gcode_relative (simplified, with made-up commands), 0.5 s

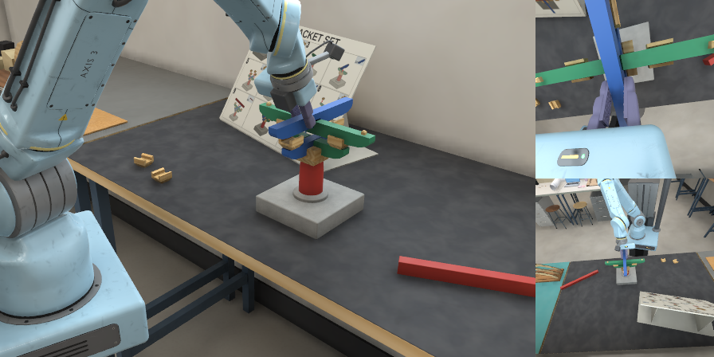R 525 -10 1019, 43 13 -89, 29 -96 0, 17. Base. Camera 14 -752 1352, 45 77 -45, 86 -50 0

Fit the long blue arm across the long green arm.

G91 G1 X0.2 Y0.2 Z-13.1 A0.0 B0.0 C0.0 S9.7
